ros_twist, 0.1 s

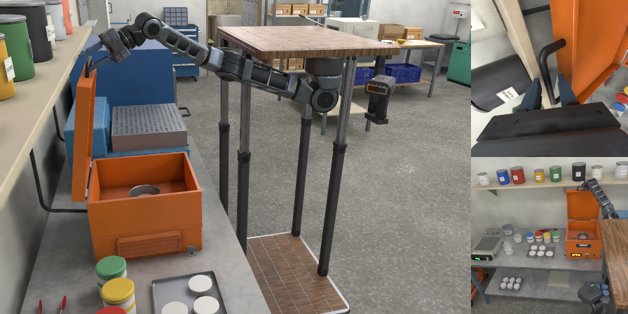R 454 -877 641, 25 -87 -43, -1 45 -89, 34. Camera 1756 -760 883, -88 24 -41, 26 97 2

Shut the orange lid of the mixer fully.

twist: {linear: {x: 0.000, y: 0.000, z: 0.000}, angular: {x: 0.00, y: 0.00, z: 0.00}}
gripper: {position: 0.034}
